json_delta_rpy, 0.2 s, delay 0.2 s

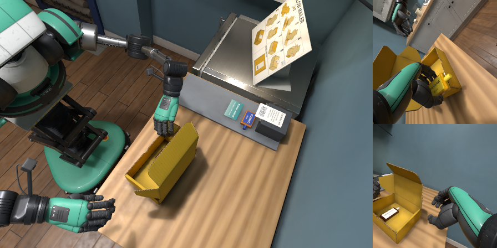R 602 -222 1070, 28 52 -81, 93 7 37, 28, tips 15 25 124, 21 68 125, 4 68 125, -12 69 122, -28 71 109. L 610 103 979, 25 -4 -97, 3 100 -3, 47, tips 14 -14 124, 21 -76 125, 4 -76 125, -13 -72 122, -27 -71 109. Base. Camera 815 -237 1724, -17 45 -87, 88 46 6

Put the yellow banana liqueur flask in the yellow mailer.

{"left": {"position": {"x": 11.6, "y": -45.0, "z": -3.7}, "rotation": {"roll": 0.2, "pitch": 0.1, "yaw": -1.6}, "grip": 0.34}}
